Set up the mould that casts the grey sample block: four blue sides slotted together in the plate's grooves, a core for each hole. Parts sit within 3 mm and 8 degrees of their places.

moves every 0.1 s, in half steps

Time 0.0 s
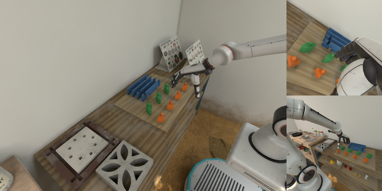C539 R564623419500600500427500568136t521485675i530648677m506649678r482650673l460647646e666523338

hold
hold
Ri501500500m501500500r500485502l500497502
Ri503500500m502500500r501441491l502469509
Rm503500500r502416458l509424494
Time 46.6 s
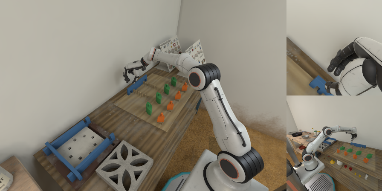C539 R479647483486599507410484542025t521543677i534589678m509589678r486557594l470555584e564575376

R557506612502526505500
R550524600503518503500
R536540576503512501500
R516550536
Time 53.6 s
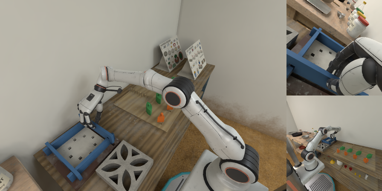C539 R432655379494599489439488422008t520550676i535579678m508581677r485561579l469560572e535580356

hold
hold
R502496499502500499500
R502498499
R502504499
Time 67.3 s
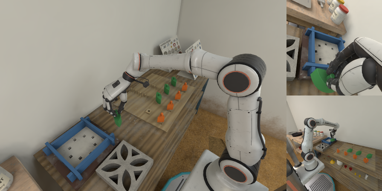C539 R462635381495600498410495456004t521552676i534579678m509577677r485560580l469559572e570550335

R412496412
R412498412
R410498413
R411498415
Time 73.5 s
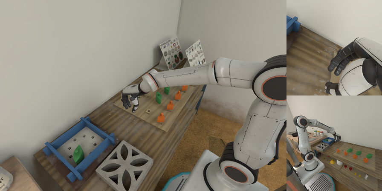C539 R484648407496600502434496575028t521542676i534591678m509591678r486557594l470556585e585544322

R592498597505554496500
R593498599505554496500
R592500597505554496500
R594500596505556496500
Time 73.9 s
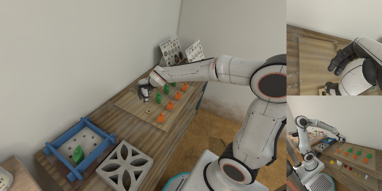C539 R504648428498600503469496595028t521542676i534591678m509591678r486557594l470556585e585544324

R592498597505556496500
R591500595505552496500
R587504590505540498500
R579508583505528498500
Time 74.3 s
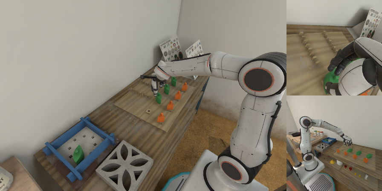C539 R524648449499600505503495600028t521542676i534591678m509591678r486557594l470556585e583546331

R560520561
R537526538503504497500
R519518518
R507506506504502498500
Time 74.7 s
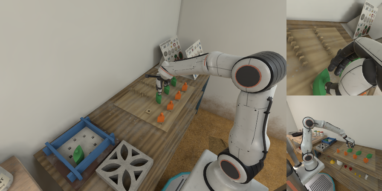C539 R531652456501600506506494600028t521542676i534591678m509591678r486557594l470556585e581547336

hold
hold
hold
hold
R499498498
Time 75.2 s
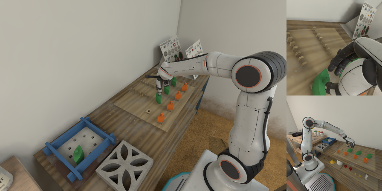C539 R531652456501600507507493600028t521542676i534591678m509591678r486557594l470556585e581547336

R498500496
hold
hold
hold
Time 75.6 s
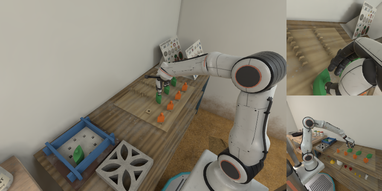C539 R531653456501600507507493600028t521542676i534591678m509591678r486557594l470556585e581547336

R502510499t500505500i500495500m500496500
R502522499
R502528499i500494500m500496500
R502524499t500504500i500494500m500496500
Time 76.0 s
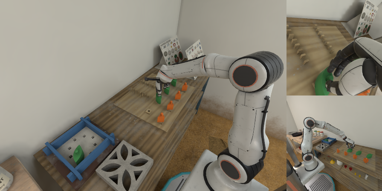C539 R531658456501600507507493600018t521547676i534585678m509587678r486557594l470556585e580548338

R502514499t500504500i500494500m500496500
R502504499t500504500i500494500m500496500
Rt500504500i500494500m500496500
Rt500499500i500494500m500496500
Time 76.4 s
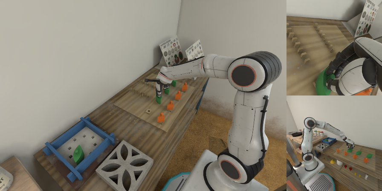C539 R531659456501600507507493600009t521550677i534579679m509582678r486557594l470556585e580548339

Ri500499499m500495500
Rm500495500
Rm500495500
Rt500503500i499497500m500500499
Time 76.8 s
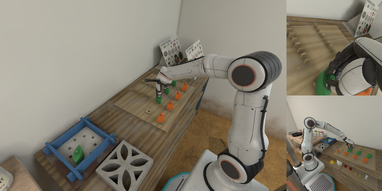C539 R531659456501600507507493600008t521548677i534578678m509577678r486557594l470556585e580548339

Rt501508498i499495499m500499498r500500498l501500498
R501494497t501512497i499494499m500497498r500500496l501501496
R501472497t501509497r500500496
R499444498500498500500t501509498r500500496l501501496
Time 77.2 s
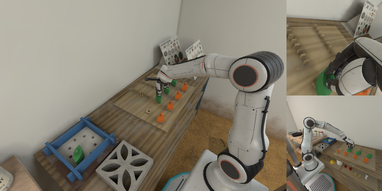C539 R531655456501600507507493600006t521550676i534577679m509578678r486557590l470557581e580548338

R489412490500494500500t501510497i498494498m500496498r500500496l501501497
R472398477500490500500t501509498r500500496l501501497
R444414453498480501500t501510497r500501496l500501497
R417444432497468499500t501512496i498493497m500495498r500501496l500500497
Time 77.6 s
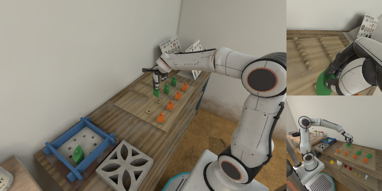C539 R522637449500600507495493600005t521550677i534577679m509577677r486557585l470558577e584545330

R403470421497462499500r500501496l500500497
R399488418497462499500r499501496l500501497
R397498417498462501500
R397500417497462503500r499502498l500501498
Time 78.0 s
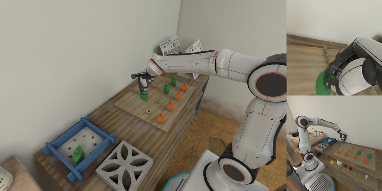C539 R499634431500600507467494594005t521551676i534577678m509577677r486558581l469559573e584545325

R399500416497460503500
R399498418496460502500
R399498416496462502500r500502499
R397500417497462503500
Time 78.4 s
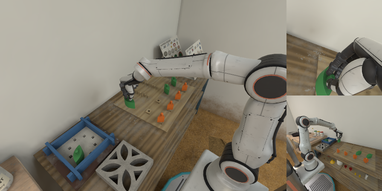C539 R476634413499600505441495581005t521551676i534577678m509577677r486560580l469559572e581545324

R397500417497460503500
R397498417497460503500
R397498417498460505500
R399498416498462505500
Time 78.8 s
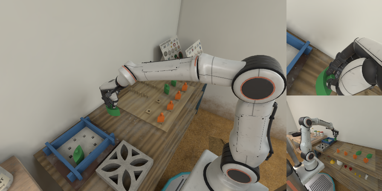C539 R453634395497600504420495560005t521551676i534577678m509577677r486561579l469559572e574547326

R397498417498462505500
R397498417498462505500
R397498417498460505500
R399498418498462505500
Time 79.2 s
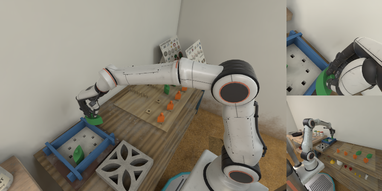C539 R429634377495600503406494534005t521551676i534577678m509577677r486561579l469559572e562551328

R397498417498464505500
R399500418498468505500
R406502422498478505500
R416508430500488504500
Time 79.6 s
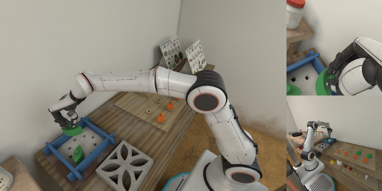C539 R407635360494600502401494514005t521551676i534577678m509577677r486561579l469559572e546559329

R438518449
R461524467
R483514486
R497504497
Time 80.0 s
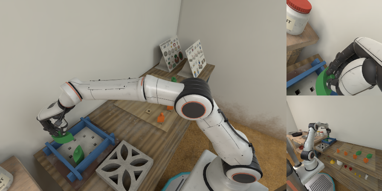C539 R399639354493600502401493513005t521551676i534577678m509577677r486561579l469559572e538565328

hold
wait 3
R503496501
hold
R505496502
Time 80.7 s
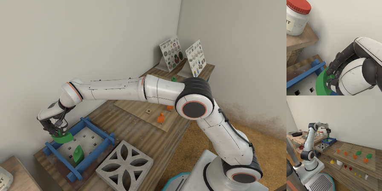C539 R399639354492600502401492513005t521551676i534577678m509577677r486561579l469559572e538565328

hold
hold
hold
R502516499499496503500
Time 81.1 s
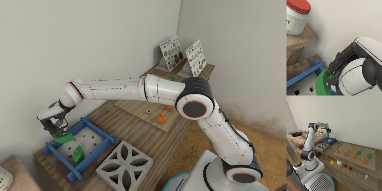C539 R400639354492600502401492513005t521551676i534577678m509577677r486561579l469559572e539564328

R504536498500494504500
R504552500499496503500
R504552500499498503500
R503550501
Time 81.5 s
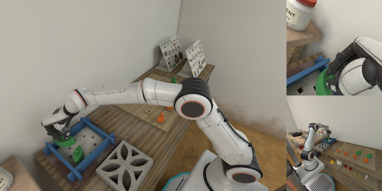C539 R400650354491600501401490510005t521551676i534577678m509577677r486561579l469559572e538565329

R503544501
R503534501
R504524498
R504510498
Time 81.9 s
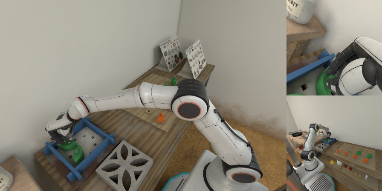C539 R400658354490600501401490510005t521551676i534577678m509577677r486561579l469559572e536567329

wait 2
R503500501t500508498i499494498m499497499
Rt500503499i500498499m500499499
Rt500499500i500501500m500501500
Rt500499500i500502500
Rt500498500i499502500m500502500
Rt500497500i500502500m500503500
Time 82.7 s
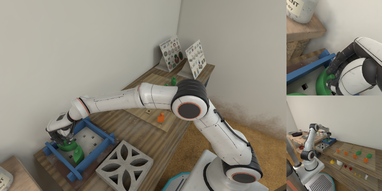C539 R400659354490599501401490510008t521550676i534579678m509579677r486561579l469559572e536567329

Rt500493500i500507500m500508500r500499502l500499502
Rt500488500i500515500m500513500l501497504
Rt500487501i500511500m500510501r500497508l501497507
Rt500488501i500505500r500498506l501499505
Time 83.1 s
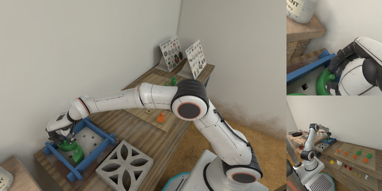C539 R400658354490599501401490510028t521542676i534592678m509591678r486559583l469556576e536567329

R504496500t500491501l500499503
R504476500m500499500r500500503l500500502
R510452507t500497501r500500503l501500502
R536442532t500505500l501500502
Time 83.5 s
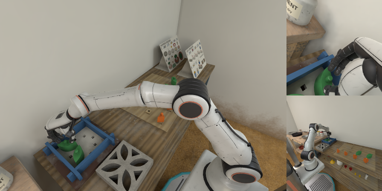C539 R400654354490599501401490510037t521533677i534591678m509591678r486558589l469556580e538565329

R568454557500504500500t500508500r500500503l501500502
R588474574499508498500t500508500r500500503l500500503
R597490584499510498500
R600500586499512498500r500499502l500500502
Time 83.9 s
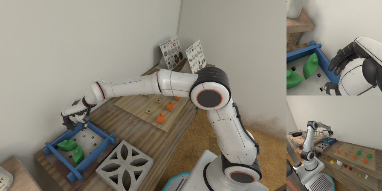C539 R418647369490599502402489515028t521541677i534591678m509591678r486558592l469556584e551557331

R600500585498512496500
R600500585498514496500
R600500586500514496500
R601500588500514496500
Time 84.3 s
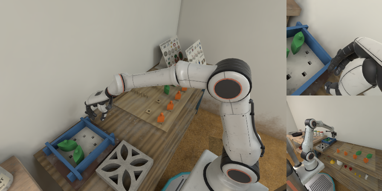C539 R439648388490600502404490525028t521542677i534591678m509591678r486557593l469556584e563551333

R599500587501514497500
R600500585501514497500
R600498585500514496500
R600498586500516496500
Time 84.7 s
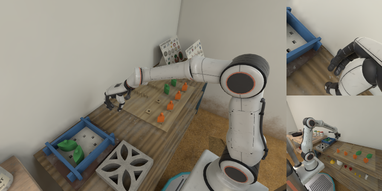C539 R461647407491600503407491535028t521542677i534591678m509591678r486557593l469556584e572549334

R600500586500516496500
R600500586501514497500
R600500586501514497500
R600500586501514497500
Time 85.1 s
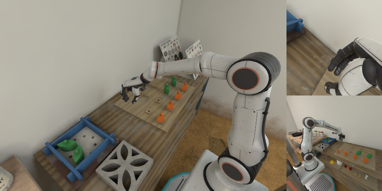C539 R482647425492600503411491546028t521542677i534591678m509591678r486557593l469556584e578548336

R598500585501514497500
R598500585500514496500
R598500585500516496500
R599500587501516497500
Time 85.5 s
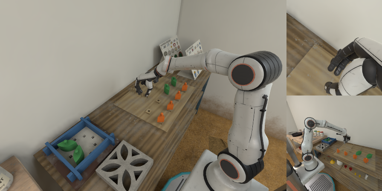C539 R504648444494600503417493555028t521542677i534591678m509591678r486557593l469556584e581548341

R599498587502514499500
R600498585501514497500
R597498584501514497500
R597498584501514497500
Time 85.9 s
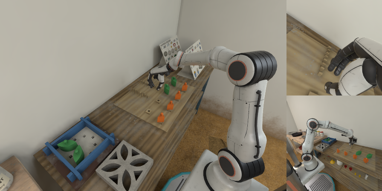C539 R526647463494600504423493564028t521542677i534591678m509591678r486557593l469556584e584551349

R594500583501514497500
R591504580504510498500
R582510570504506498500
R561518552
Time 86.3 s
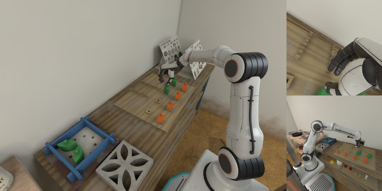C539 R546649481495600505428493569028t521542677i534591678m509591678r486557593l469556584e589556360

R536526530
R517518512
hold
R498496496
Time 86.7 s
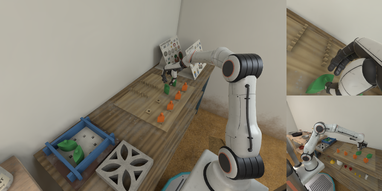C539 R551653485495600505428493569028t521542677i534591678m509591678r486557593l469556584e590559364

hold
hold
hold
R498498496
hold
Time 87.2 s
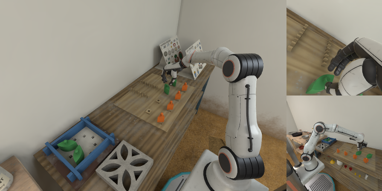C539 R551653485496600505428493569028t521542677i534591678m509591678r486557593l469556584e590559364

R498496496
hold
hold
R501498497
R501504497t500506500i500495500m500494500
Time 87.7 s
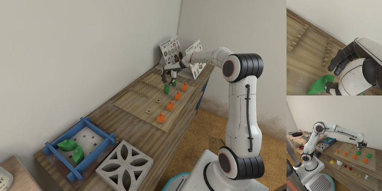C539 R551653485496600505428493569028t521542677i534591678m509591678r486557593l469556584e590558363

R501516497
R501526497t500506500i500494500m500494500
R501530497t500506500i500494500m500494500
R503522497t500505500i500494500m500494500
